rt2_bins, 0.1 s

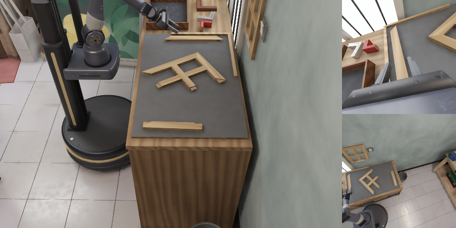R 529 127 96, 80 1 -60, 1 -100 0, 47. Base. Camera 550 -1663 1253, -2 69 -73, 100 2 -1

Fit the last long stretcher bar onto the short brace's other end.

0 128 129 128 128 128 128 145 128 128 128
